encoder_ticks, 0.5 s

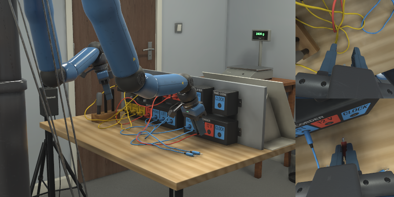R joints -18 21 66 -9 -64 23, 629 -73 62, 42 -2 -91, -5 -100 0, 11. L joints 30 6 105 13 -102 -55, 465 378 152, 23 -13 -96, -48 -88 0, 34. Torso joints 741. Base. Camera -463 -1266 500, 56 81 -19, 82 -57 0
1845,2285,2798,1942,1322,2312,11,2387,2116,3242,2199,882,1427,34,741,0,0,2048

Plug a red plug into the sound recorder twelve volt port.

1847,2345,2687,1975,1384,2228,0,2387,2115,3244,2199,882,1426,34,741,0,0,2048
